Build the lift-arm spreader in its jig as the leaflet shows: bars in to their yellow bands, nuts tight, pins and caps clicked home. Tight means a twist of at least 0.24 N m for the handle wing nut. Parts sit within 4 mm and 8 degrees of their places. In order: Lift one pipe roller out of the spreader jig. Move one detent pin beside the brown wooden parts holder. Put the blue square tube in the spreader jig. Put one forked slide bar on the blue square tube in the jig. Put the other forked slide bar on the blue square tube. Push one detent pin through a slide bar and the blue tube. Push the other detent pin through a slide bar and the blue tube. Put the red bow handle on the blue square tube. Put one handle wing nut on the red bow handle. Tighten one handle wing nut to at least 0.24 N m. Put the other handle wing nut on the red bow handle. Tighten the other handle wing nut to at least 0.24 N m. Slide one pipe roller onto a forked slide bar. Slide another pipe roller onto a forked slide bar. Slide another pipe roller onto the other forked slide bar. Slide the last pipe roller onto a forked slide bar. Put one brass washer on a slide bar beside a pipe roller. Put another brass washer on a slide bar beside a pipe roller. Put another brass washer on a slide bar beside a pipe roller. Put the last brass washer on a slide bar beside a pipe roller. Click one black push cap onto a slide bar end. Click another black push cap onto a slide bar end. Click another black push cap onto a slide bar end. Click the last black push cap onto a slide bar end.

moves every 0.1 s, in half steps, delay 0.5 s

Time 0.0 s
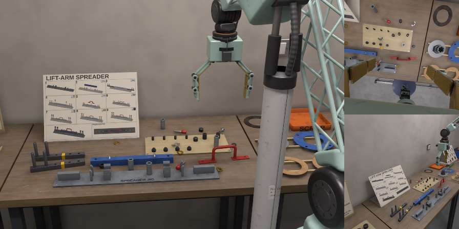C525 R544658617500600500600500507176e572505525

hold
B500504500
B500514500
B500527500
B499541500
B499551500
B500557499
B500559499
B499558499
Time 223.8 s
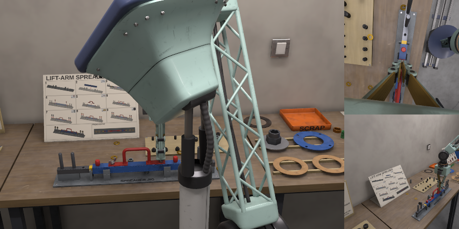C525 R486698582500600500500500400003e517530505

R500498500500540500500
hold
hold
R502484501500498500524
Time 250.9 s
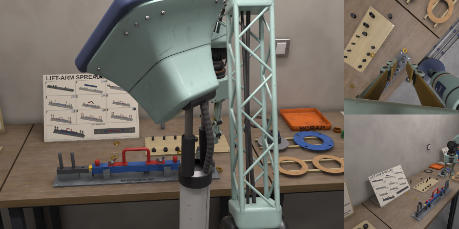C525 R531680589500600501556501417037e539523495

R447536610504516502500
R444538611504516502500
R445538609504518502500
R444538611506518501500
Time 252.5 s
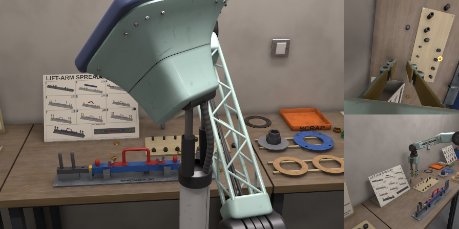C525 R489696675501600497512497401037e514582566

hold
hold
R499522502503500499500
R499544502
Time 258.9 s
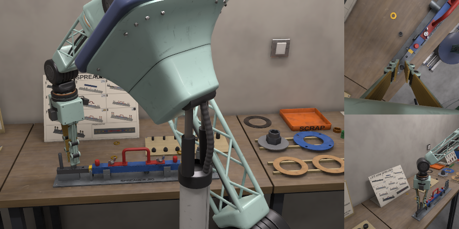C525 R405698575500600500557500418020e474546507

hold
hold
R500466500500500500504
R502430501
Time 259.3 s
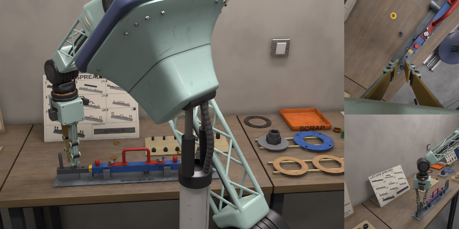C525 R405698575500600500557500418029e474546507

R512398503496496503500
R525396508492488507500
R550416516487476514500
R570446521480466519500
R582484529473460523500
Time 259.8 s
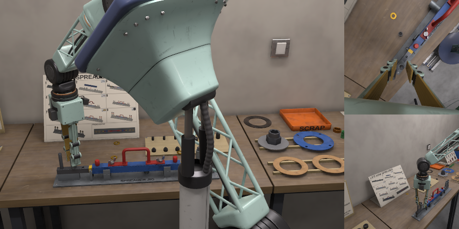C525 R405696576500600500557500418037e474545506

R586506529470458521500
R592522531468456520500
R601532534462450519500
R611536536458446517500
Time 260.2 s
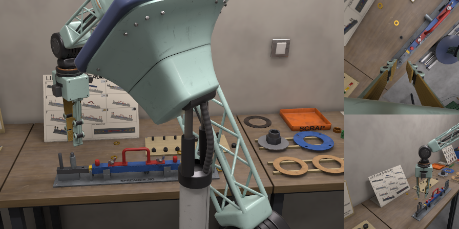C525 R411675577495600497564501423037e485538502

R611538536456446512500
R609538533456448508500
R601546531457450501500
R595556529461452499500
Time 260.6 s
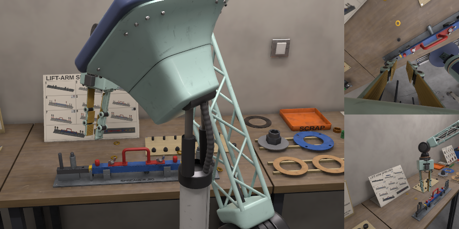C525 R428675582484596475584500446037e497540514

R578572522466460497500
R563584517473468496500
R539590512481478493500
R522582504489488495500
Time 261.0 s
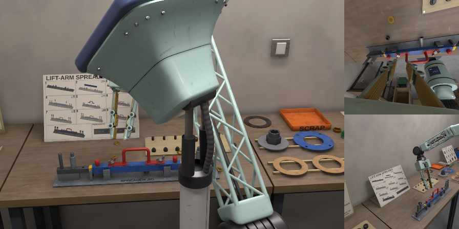C525 R451681589488583445598501481037e501556540

R509554500497494496500
R504522500
R500502500503498499500
hold
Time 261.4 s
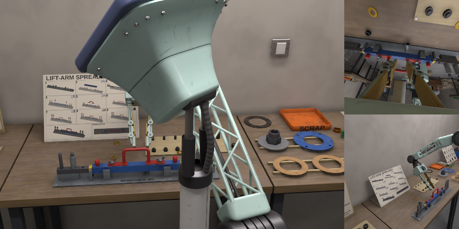C525 R468695595505568427600501508037e499579560

hold
hold
hold
hold
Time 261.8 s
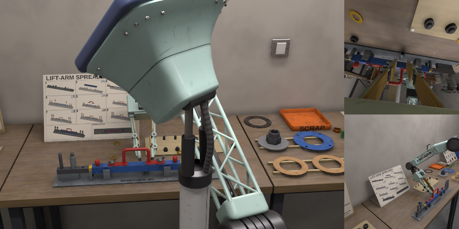C525 R471706595511563423599500514037e496589566

R500522500
R498542499
R497550501
R498542499
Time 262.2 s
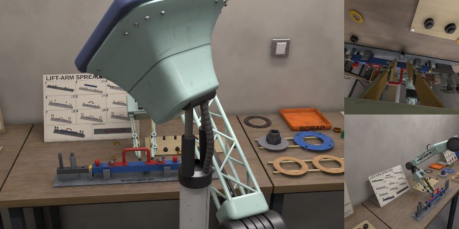C525 R471706595511564424599500514037e496589566

R500526500
hold
hold
R500498500502500501463
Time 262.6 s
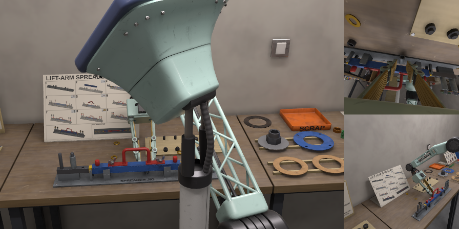C525 R470712595511564424599500514037e496591567

hold
R500500500
hold
hold
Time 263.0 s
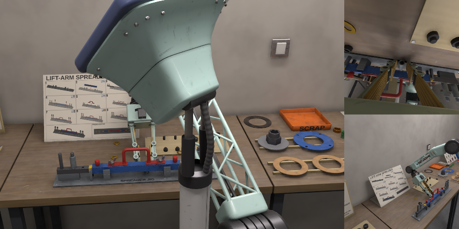C525 R470716595511564424599500514037e495594569

hold
R499500502
R497498516
R495490529
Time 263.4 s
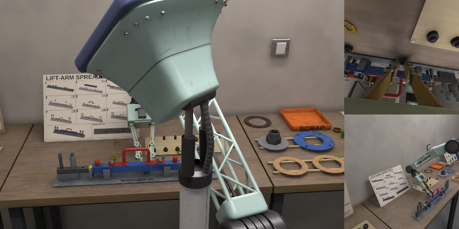C525 R470716595511564424599500514020e495594569

R497458525
R499424511
R499390502
R495376497503502499500
R476378490511508501500
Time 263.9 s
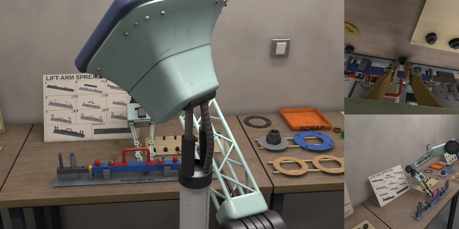C525 R470715597511564424599500514020e495594569

R457390483521512502500
R441422476532518502500
R429452472538522503500
R423472471545524504500
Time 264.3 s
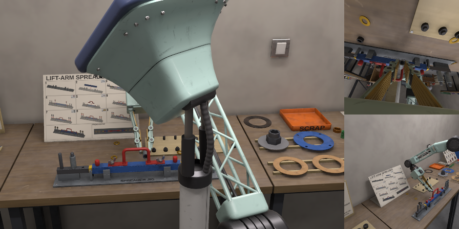C525 R469698600511566425599500514020e496589566

R416482472551526500500
R413488469555528498500
R408494469555530496500
R411496468556528494500
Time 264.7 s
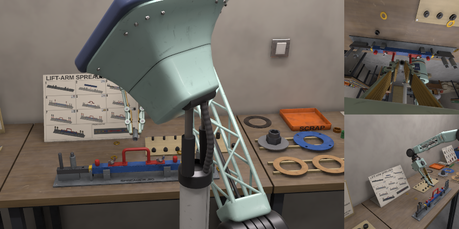C525 R460678596504578437600499504020e498569551

R413496469554528491500
R417496469550526489500
R421498470546524487500
R423498471543522485500
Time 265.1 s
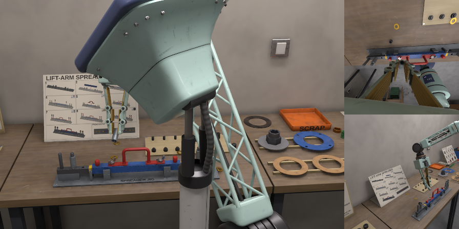C525 R442676590497594467599498485020e497548527

R425498472542522483500
R425498472540522482500
R423502471539522479500
R420506472541522475500
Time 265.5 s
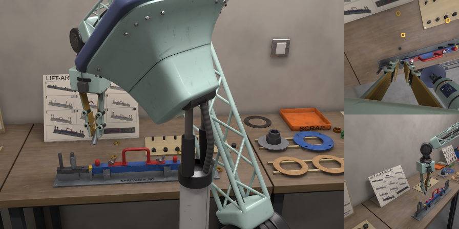C525 R424675584502600502594499465020e491537504

R422510473539522475500
R430518475536520475500
R451520483528516480500
R475514492
